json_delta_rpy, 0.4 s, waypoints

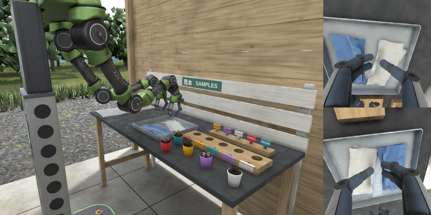R 642 -83 922, -12 0 -99, -99 1 12, 15, tips 0 -15 142, 12 16 144, -12 17 144. L 663 85 921, 4 0 -100, 100 -2 4, 14, tips 0 14 142, 12 -16 144, -12 -18 144. Base. Camera -211 -1118 1320, 57 78 -25, 81 -59 -1

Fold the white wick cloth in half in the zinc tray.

{"right": {"position": {"x": 2.5, "y": 4.9, "z": -64.8}, "rotation": {"roll": -0.1, "pitch": 7.1, "yaw": -1.3}, "grip": 0.23, "thumb": {"thumb_x": 0.0, "thumb_y": -8.4, "thumb_z": 4.2}, "index": {"index_x": 0.0, "index_y": 6.6, "index_z": 2.7}, "middle": {"middle_x": 0.0, "middle_y": 6.6, "middle_z": 2.7}}, "left": {"position": {"x": 22.8, "y": -4.7, "z": -69.8}, "rotation": {"roll": -0.2, "pitch": -2.3, "yaw": -1.1}, "grip": 0.24, "thumb": {"thumb_x": 0.0, "thumb_y": 10.0, "thumb_z": 4.2}, "index": {"index_x": 0.0, "index_y": -6.9, "index_z": 2.9}, "middle": {"middle_x": 0.0, "middle_y": -4.6, "middle_z": 2.3}}, "base": {"forward": 0.0, "left": 0.1, "turn_left": 0.0}}
